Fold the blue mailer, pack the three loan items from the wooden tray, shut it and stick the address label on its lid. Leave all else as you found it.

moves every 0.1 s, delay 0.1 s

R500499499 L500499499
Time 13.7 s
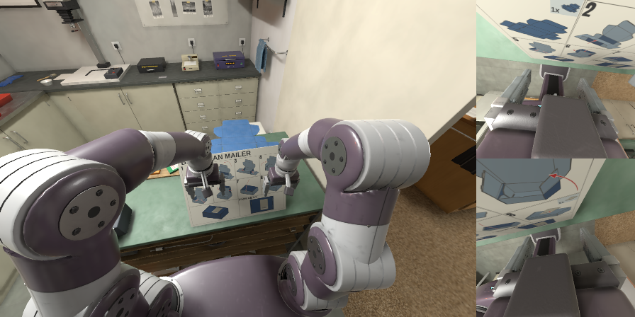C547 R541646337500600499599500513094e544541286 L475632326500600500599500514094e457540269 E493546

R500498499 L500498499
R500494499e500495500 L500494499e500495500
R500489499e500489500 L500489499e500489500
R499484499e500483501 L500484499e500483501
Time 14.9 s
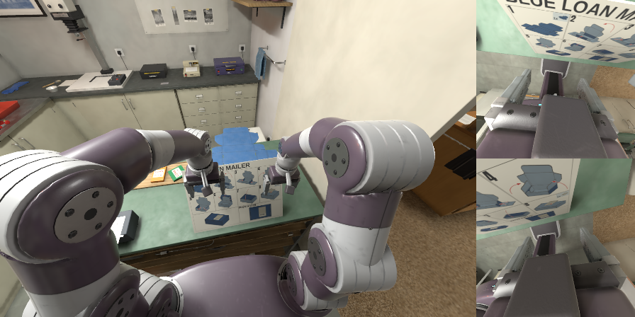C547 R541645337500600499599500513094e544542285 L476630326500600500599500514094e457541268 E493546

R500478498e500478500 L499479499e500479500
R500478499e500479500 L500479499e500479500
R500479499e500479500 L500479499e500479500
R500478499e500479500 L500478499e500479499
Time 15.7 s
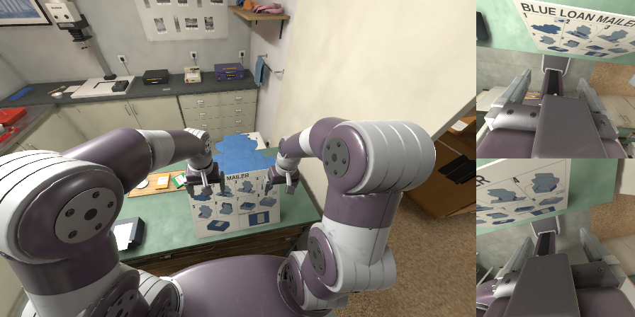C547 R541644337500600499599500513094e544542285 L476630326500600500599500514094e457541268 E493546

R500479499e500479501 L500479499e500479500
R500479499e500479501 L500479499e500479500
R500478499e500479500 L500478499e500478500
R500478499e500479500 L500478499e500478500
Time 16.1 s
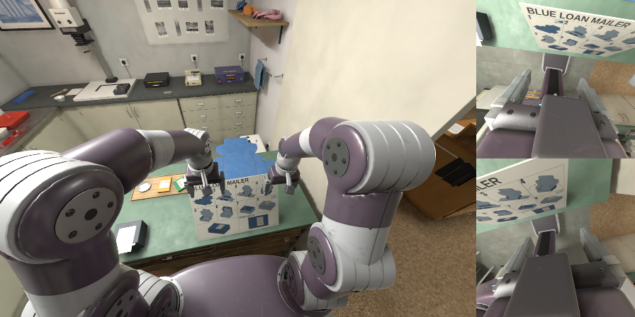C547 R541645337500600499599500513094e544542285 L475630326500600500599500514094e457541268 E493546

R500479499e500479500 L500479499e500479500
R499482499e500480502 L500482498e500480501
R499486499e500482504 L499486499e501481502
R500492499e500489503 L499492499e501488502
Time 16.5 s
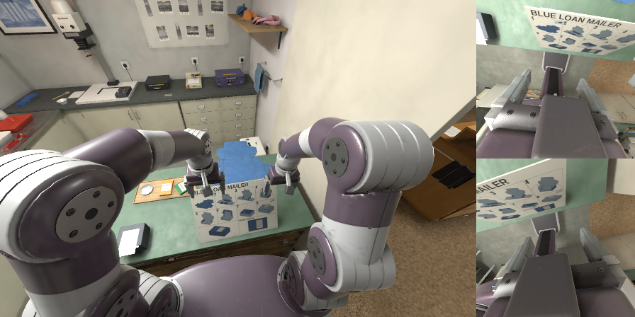C547 R541645337500600499599500513094e544542286 L476631326500600500599500514094e457541268 E493546

R500496499
hold
hold
hold
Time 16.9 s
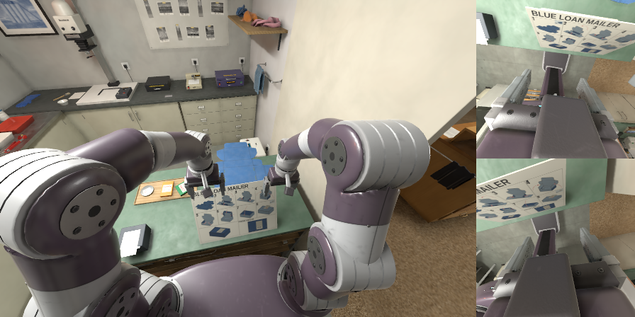C547 R541646337500600499599500513094e544541286 L475632326500600500599500514094e457540269 E493546

hold
E505500
E525500
E556499
E590499
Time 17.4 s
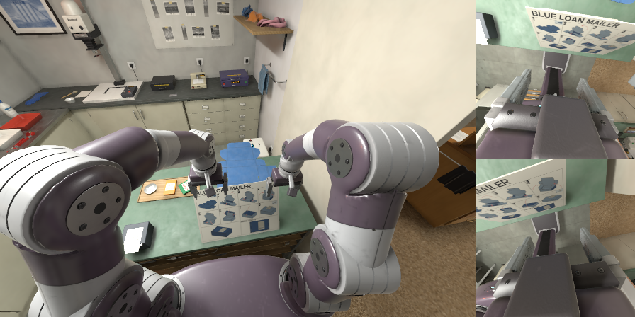C547 R546646335500600499600500509094e547541284 L480632327500600500600500509094e459540271 E495546

E617499
E631499
E630499
E613499
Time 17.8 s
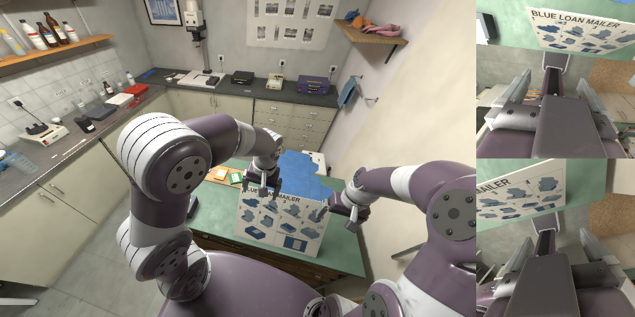C547 R590646303499600500592500462094e567541258 L528632326500600500593500463094e484540286 E523546

E581499
hold
hold
hold
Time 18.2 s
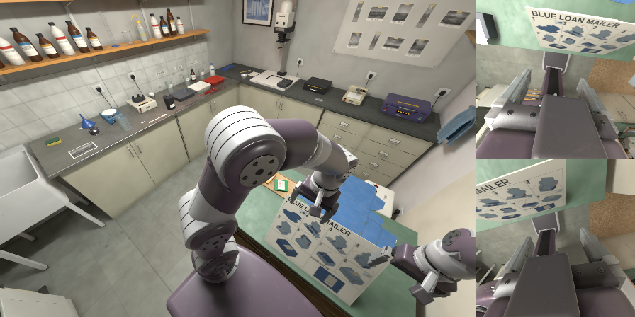C546 R610646270499600500574500433094e574542234 L559632312500600500575500434094e504540289 E542546

hold
hold
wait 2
B500502500
B499507499
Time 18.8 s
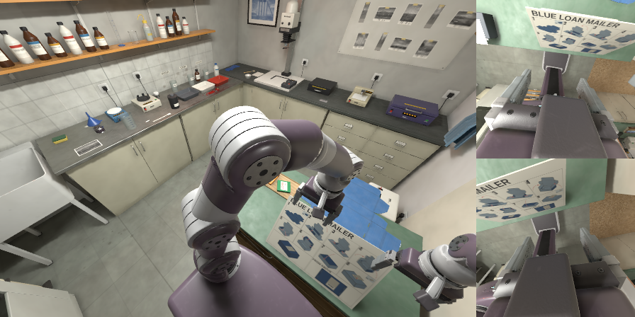C546 R611646268499600500574500432094e574542233 L561632311500600500574500433094e505540289 E543546

B498516498
B497525497
B496534496
B494542495
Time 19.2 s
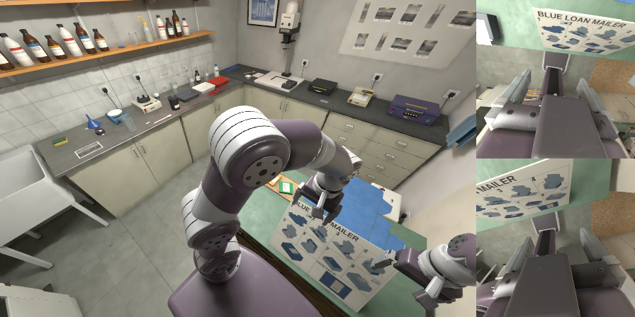C546 R610647269499600500574501432094e573542233 L560632312500600500574500433094e504540289 E543546

B493550494
R498499500 B493556493
B493562492
B492565492
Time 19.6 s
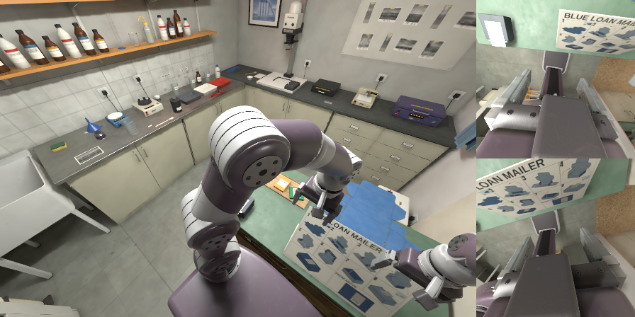C546 R611646269499600500574501432094e576542232 L560632312500600500574500433094e507540288 E543546

B492569491
B492570491
B491571491
B491571492
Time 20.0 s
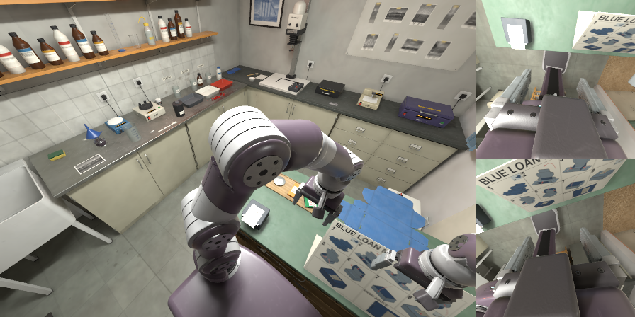C546 R611646268499600500574500432094e577542231 L561632311500600500574500433094e508540287 E543546

B492570492
B492567492
B492562492
B493557493
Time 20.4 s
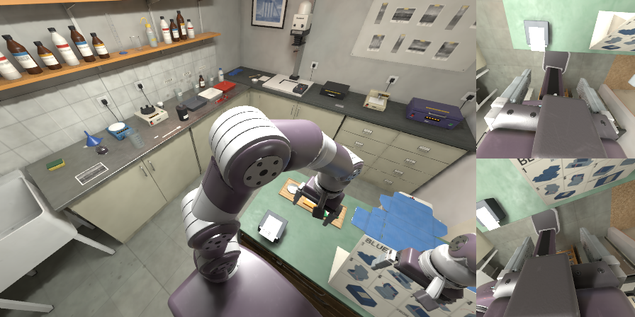C547 R611646268499600500574500432094e577542231 L561632311500600500574500433094e508540287 E543546

B494551493
B494544494
B495535496
B497527497
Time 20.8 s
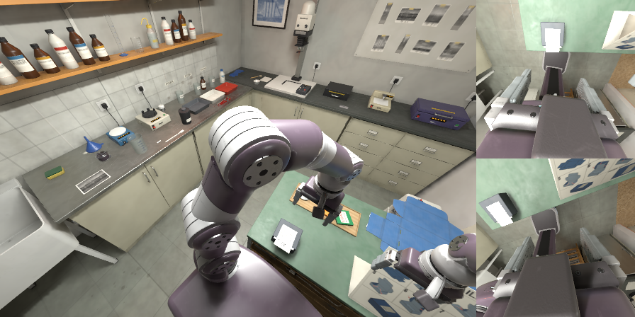C547 R611646268499600500574500432094e576541231 L561632311500600500574500433094e507540287 E543546

B498518498
B499509499
B499506497
B498510490
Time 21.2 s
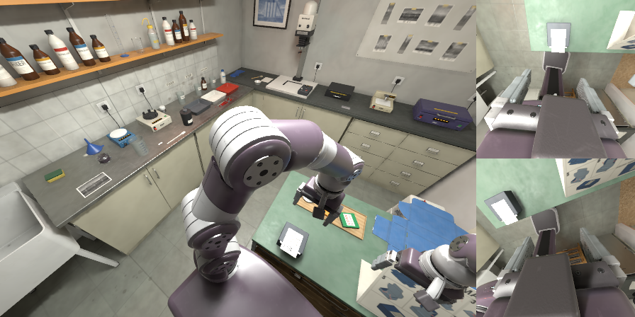C547 R611646268499600500574500432094e575542232 L561632311500600500574500433094e506540288 E543546

B495520480
B493530471
B492539463
B491547456
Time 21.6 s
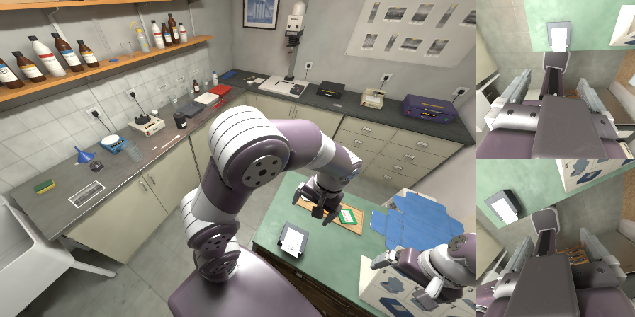C546 R610647269499600500574501432094e573542234 L559632312500600500574500433094e504540289 E543546

B490555449
B489560444
B489565439
B488567437
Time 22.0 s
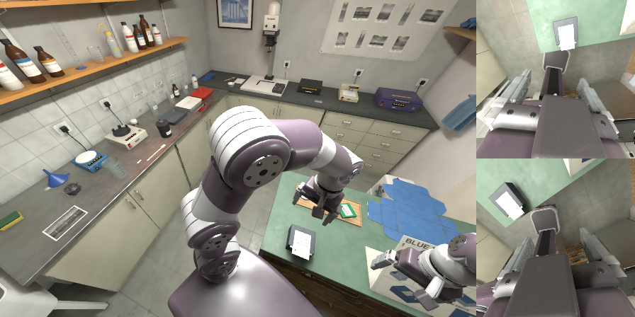C546 R611646268499600500574501432094e576542234 L560632311500600500574500433094e506540288 E543546

B488569435
B488570434
B488568436
B488565439
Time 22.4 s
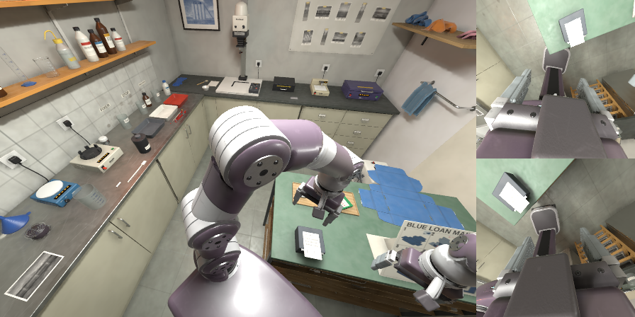C546 R611646268499600500574501432094e578542233 L561632311500600500574500433094e508540287 E543546

B489561443
B490556448
B491548455
B492540462
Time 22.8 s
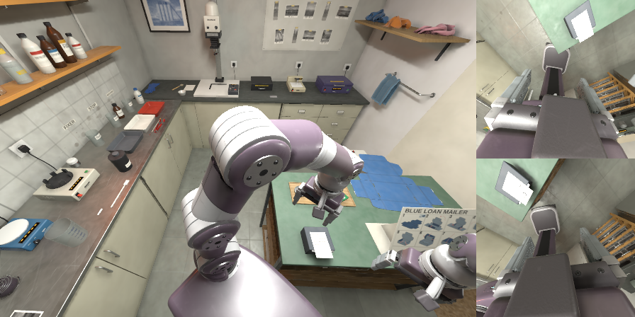C547 R611646268499600500574500432094e577541233 L561632311500600500574500433094e508540287 E543546

B494531470
B495521480
B497511489
B499506495
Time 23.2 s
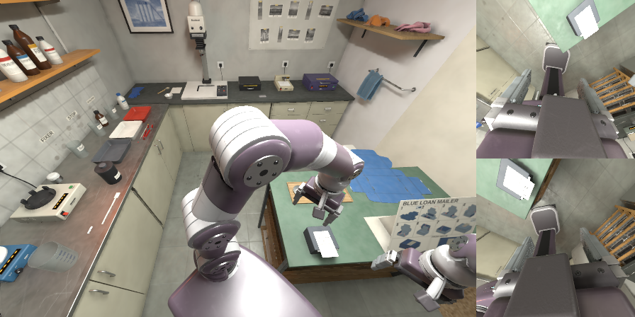C547 R611646268500600500574500432094e576541232 L561632311500600500574500433094e507540288 E543546

B502507495
B503514489
B504522482
B506530476
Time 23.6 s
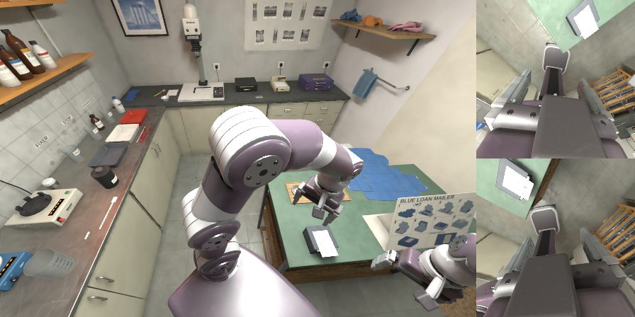C546 R610647269499600500574501432094e573542234 L560632312500600500574500433094e504540290 E543546

B507537470
B509544464
B510549459
B512554455
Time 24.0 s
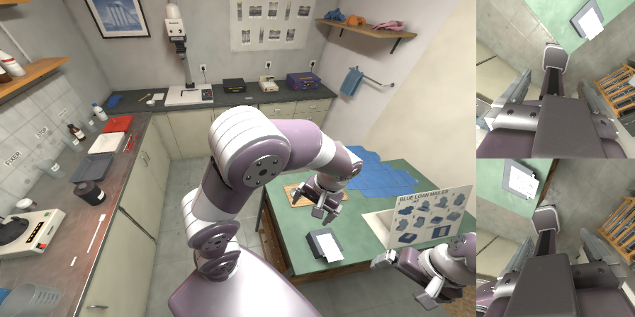C546 R611646269499600500574500432094e575542233 L560632312500600500574500433094e506540287 E543546

B513559451
B514564448
B515568445
B516570443
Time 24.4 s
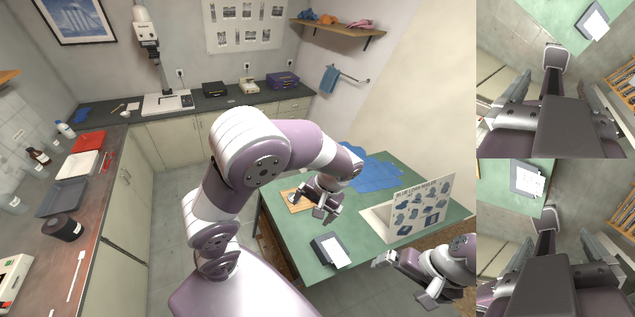C546 R611647269499600500574501432094e576542233 L560632312500600500574500433094e506540287 E543546

B516571441
B516572440
B516572440
B516571442
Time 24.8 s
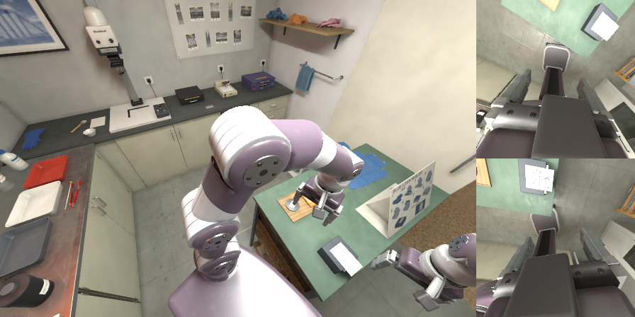C546 R611646268499600500574500432094e577542232 L561632311500600500574500433094e507540286 E543546

B516569444
B515567445
B514563448
B513559451
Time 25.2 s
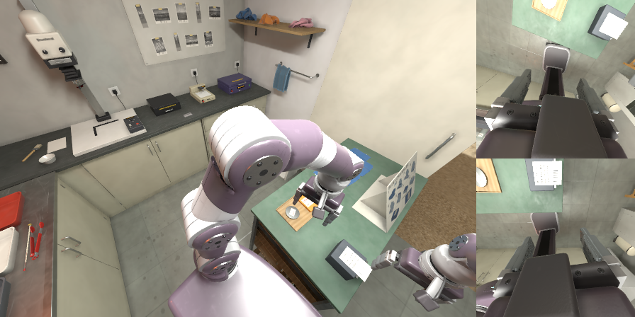C547 R611646268499600500574500432094e577542231 L561632311500600500574500433094e507540286 E543546

B512554456
B510550460
B508544465
B507536470
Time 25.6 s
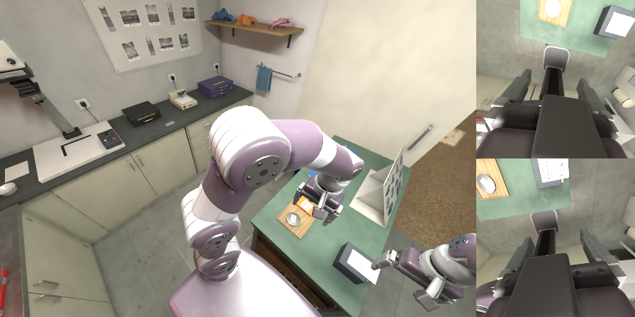C547 R611646268499600500574500432094e576542232 L561632311500600500574500433094e506540286 E543546

B506528476
B504522482
B502514489
B501506495
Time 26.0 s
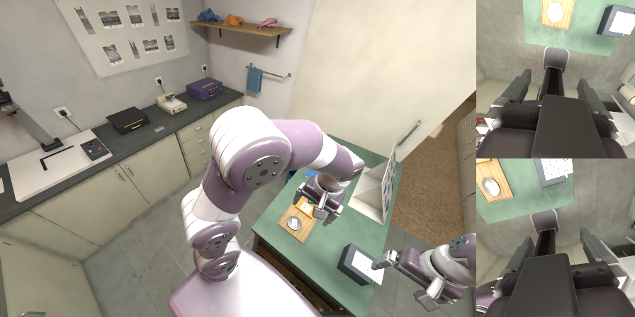C547 R611646268499600500574500432094e575541232 L561632311500600500574500433094e506540287 E543546

hold
hold
hold
hold
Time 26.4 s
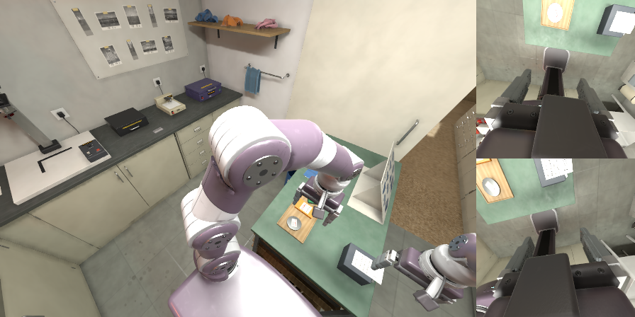C546 R611646268499600500574500432094e574542234 L560632311500600500574500433094e505540289 E543546

hold
E499500
E484502
E456506
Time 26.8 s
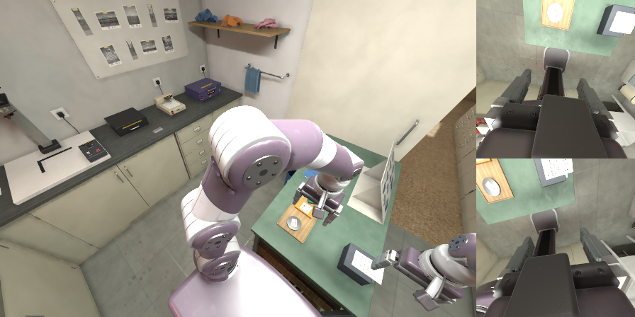C547 R611646268499600500574500432094e574542233 L560632311500600500574500433094e505540289 E543546

E421511
E392515
E377516
E380516
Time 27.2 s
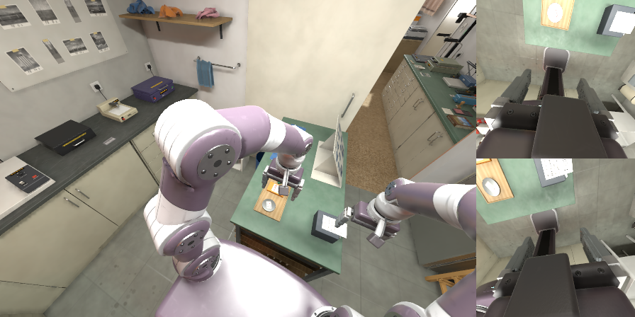C549 R592645301499600500591500460094e568541256 L531631326500600500592500460094e485539287 E524548

E401513
E436509
hold
hold
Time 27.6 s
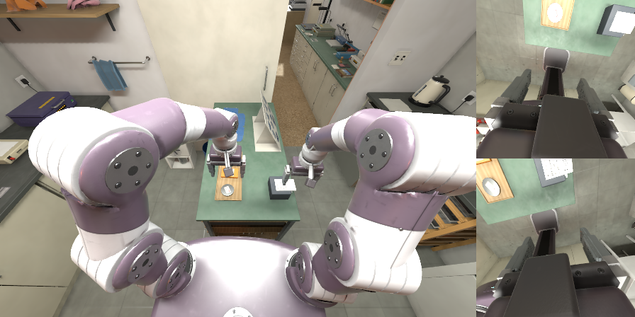C552 R557644331500600499600500498094e552539280 L491630330500600500600500499094e464538276 E501551

hold
hold
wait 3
B500504497
B499510492
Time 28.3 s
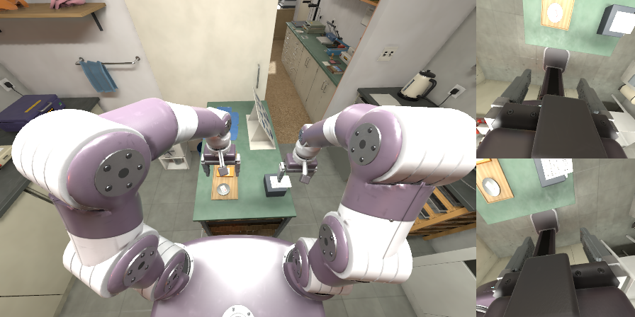C552 R554644332500600499600500501094e551539281 L488630329500600500600500501094e463538275 E500552

B498518485
B497526479
B496535473
B495542468
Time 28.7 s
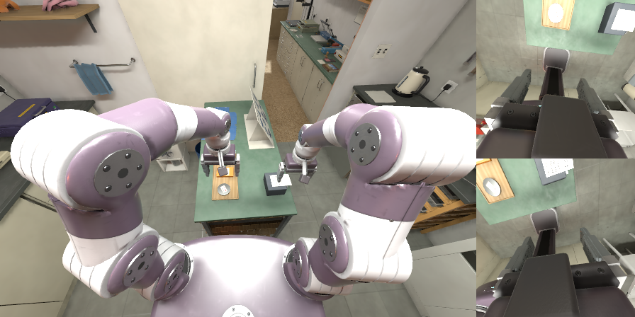C552 R553644332499600499600501501094e549539281 L487630329500600500600500501094e461538275 E500552

B495549462
B495554458
B495559454
B495564450
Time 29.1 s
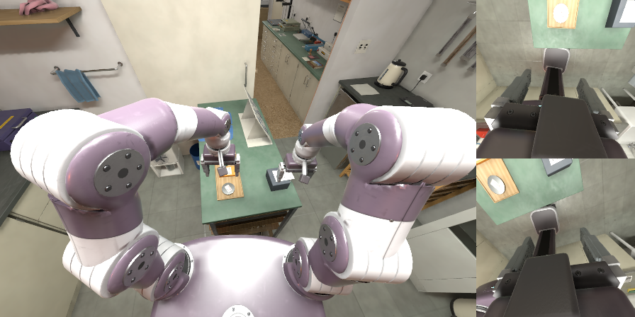C552 R554644332499600499600501501094e550539282 L488630330500600500600500501094e462538276 E500552

B495569446
B495571444
B494573443
B494573444
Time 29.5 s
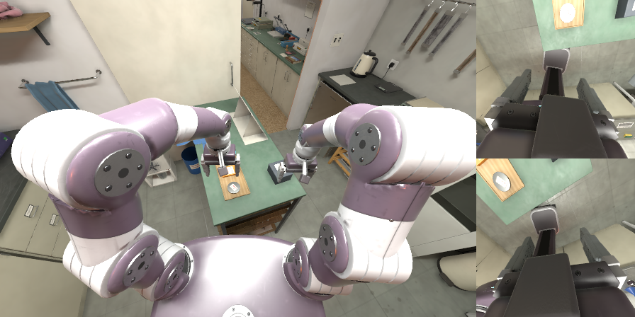C552 R554644332499600499600501501094e550539282 L488630330500600500600500501094e462538275 E500552

B494574443
B495572443
B495570445
B495567448
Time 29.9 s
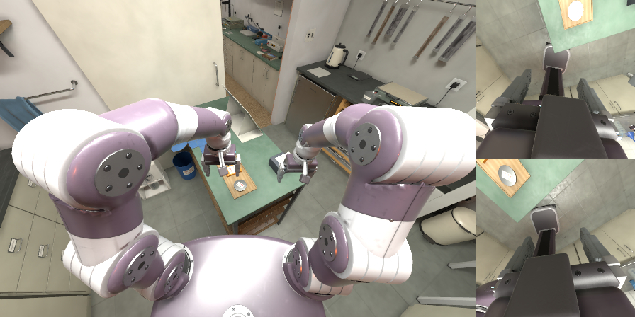C552 R554644332500600500600500501094e551539282 L488630330500600500600500501094e463538276 E500552

B494564450
B495558454
B495553458
B496547463
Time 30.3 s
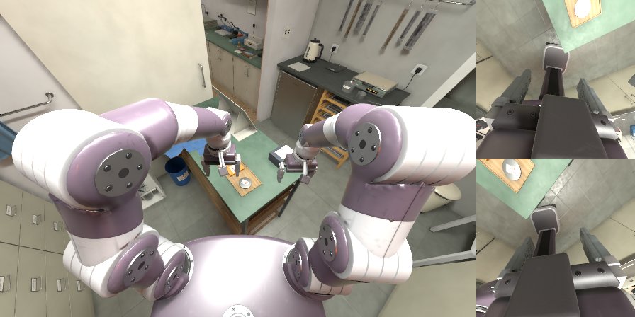C552 R555644332500600499600500501094e552539282 L488630330500600500600500501094e464538276 E500552

B496541469
B497533474
B497525480
B498517486
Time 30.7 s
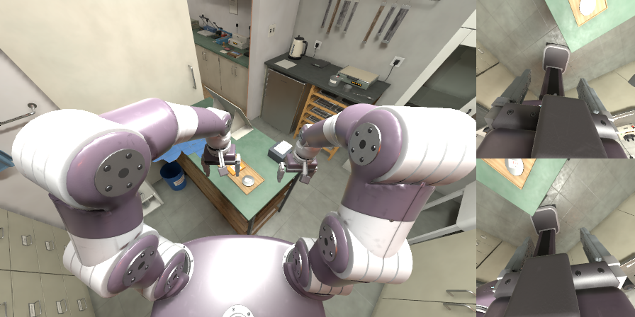C552 R555644332500600499600500501094e552539282 L488630329500600500600500501094e464538275 E500552

B499509493
B500505496
B502509493
B504518485
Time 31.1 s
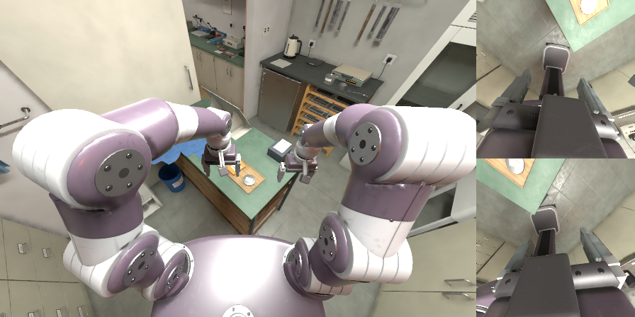C552 R555644332500600499600500501094e552539282 L488630329500600500600500501094e463538275 E500552

B507527476
B509536469
B511544463
B513552456
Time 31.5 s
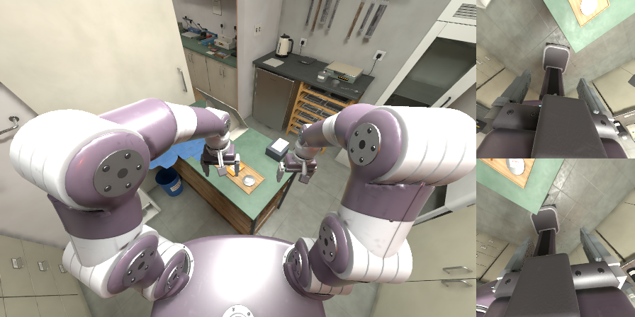C552 R553644332499600499600501501094e549539282 L487630330500600500600500501094e461538275 E500552

B516558450
B517561446
B518565443
B519568441
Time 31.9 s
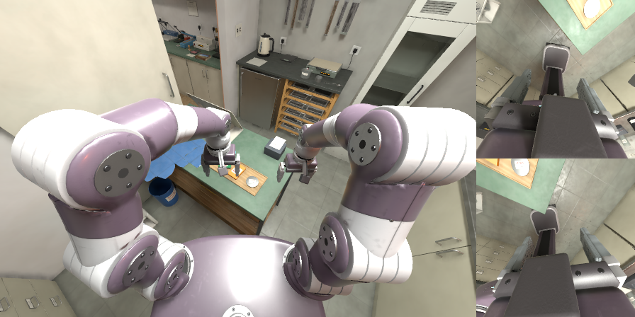C552 R554644332499600500600501501094e551539282 L488630330500600500600500501094e462538276 E500552

B520570440
B519569440
B519568441
B518564444
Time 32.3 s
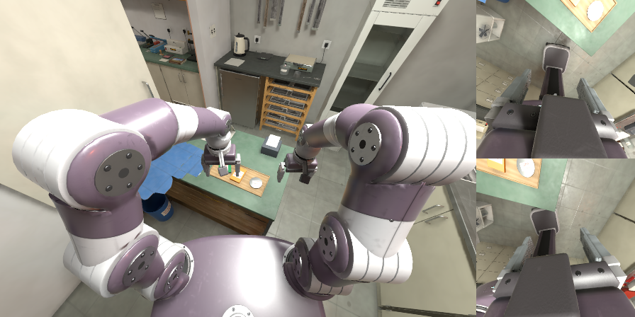C552 R554644332500600499600501501094e551539282 L488630330500600500600500501094e463538276 E500552

B517561448
B515555452
B513549457
B510542464
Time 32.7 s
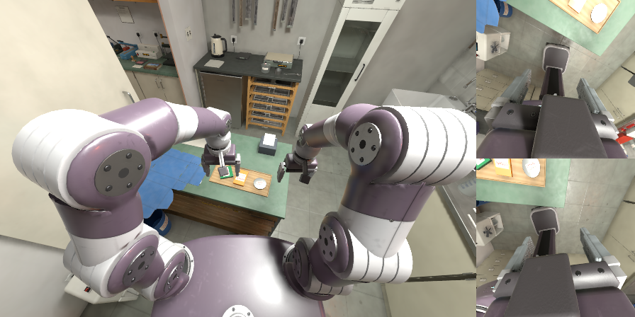C552 R555644332500600499600500501094e552539281 L488630329500600500600500501094e464538275 E500552

B508534471
B506525479
B504516486
B502507494
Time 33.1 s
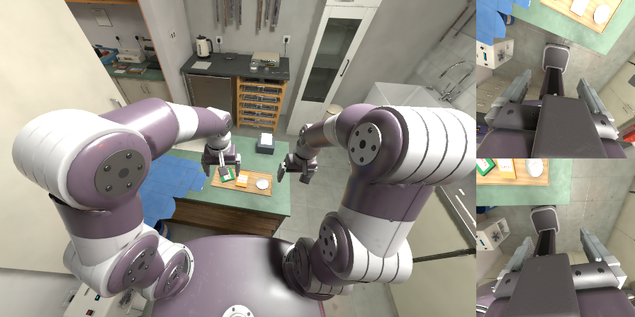C552 R555644332500600499600500501094e553539281 L489630329500600500600500501094e464538275 E500552

B501505498
B502511499
B504521497
B506530495
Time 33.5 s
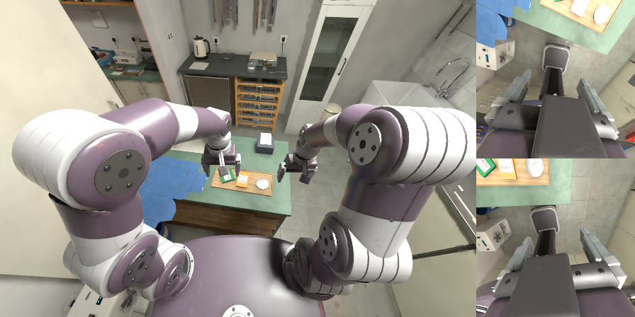C552 R554644332499600499600501501094e549539282 L488630329500600500600500501094e461538275 E500552

B508538494
B510545493
B511551492
B512557491
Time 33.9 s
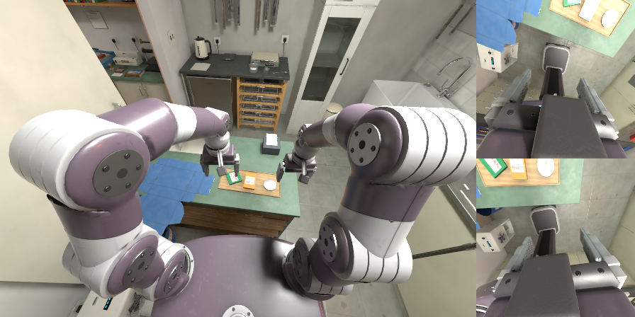C552 R554644332500600499600500501094e551539282 L487630330500600500600500502094e462538275 E500552

B513562490
B514566489
B515569488
B516571488
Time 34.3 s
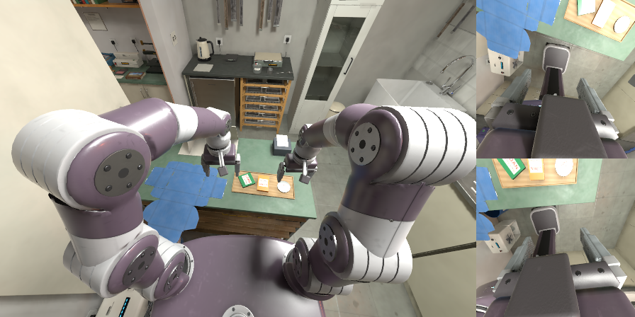C552 R554644332499600499600501501094e550539282 L488630329500600500600500501094e462538275 E500552

B515571489
B515571489
B515568489
B515566489
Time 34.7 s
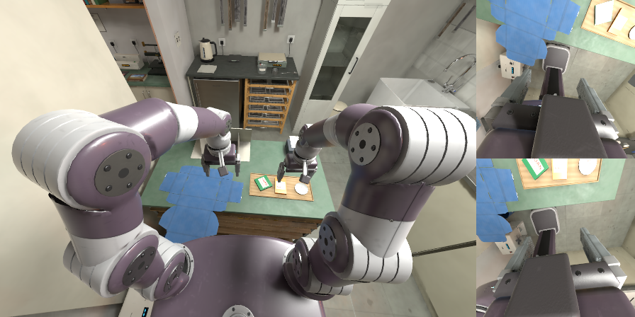C552 R555644332500600499600500501094e552539281 L488630329500600500600500501094e463538275 E500552

B513562490
B512556491
B511550492
B509543493
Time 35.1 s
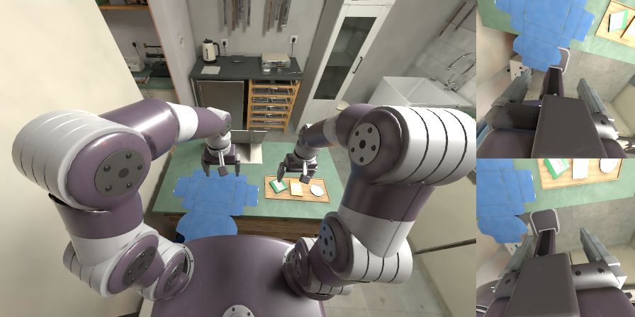C552 R555644332500600499600500501094e552539281 L488630329500600500600500501094e464538275 E500552

B507536494
B506529495
B504519497
B502510498
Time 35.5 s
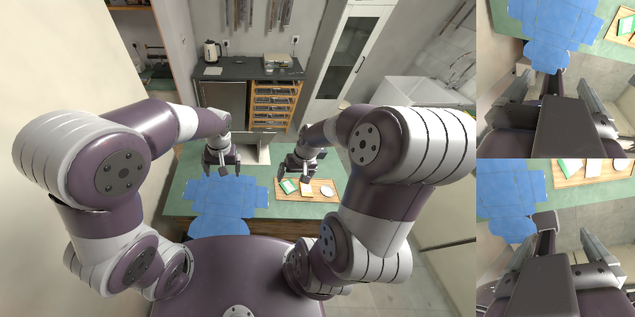C552 R555644332500600499600500501094e552539281 L489630329500600500600500501094e464538275 E500552

hold
hold
hold
hold
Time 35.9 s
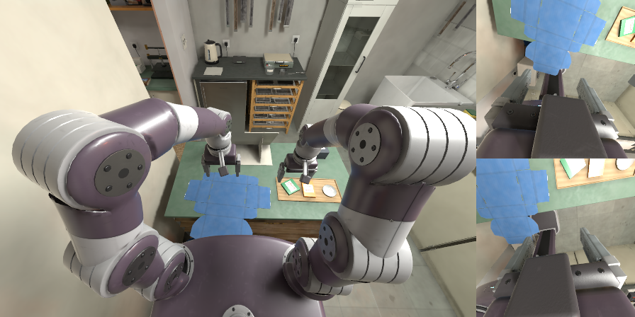C552 R555644332500600499600500501094e551539281 L488630329500600500600500501094e463538275 E500552

hold
hold
R489514514501490499460 L496519506502513498460
R480528529502480498460 L496540513503527497460
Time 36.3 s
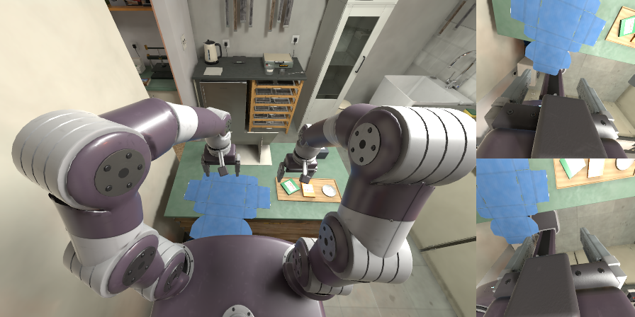C552 R554644332500600499600500501094e551539281 L488630329500600500600500501094e463538275 E500552

R474536537502475497460 L495550517504533496460
R473536539503474497460 L494550518504533496460
R473536537504475498460 L492548516504533496460
R473535536504475498476 L492548514505533496500
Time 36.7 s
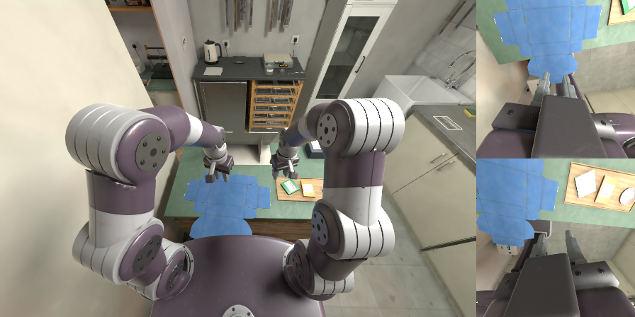C552 R545658345503600502595496532024e546547298 L486648335506600503592496460014e465543286 E500552

R473534534504475498500 L493547512505533495500
R473534534504475498500 L493547512505533495500
R473535535504475497500 L493548513505533496500
R473535536504475497500 L492549514505533496500
